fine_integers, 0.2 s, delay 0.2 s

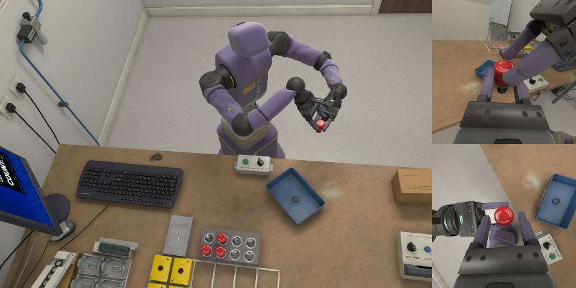R 418 52 242, 51 20 -83, 38 -93 1, 50. L 425 56 211, 37 -93 0, -93 -37 1, 32. Camera 898 -565 1421, -47 20 -86, 59 80 -14
41825,5235,24232,-28549,-5617,-8636,4973,42481,5592,21056,14870,-9917,14801,3200

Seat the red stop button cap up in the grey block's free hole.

42353,5360,23285,-28536,-5610,-8655,4973,42465,5598,21066,14869,-9923,14799,0
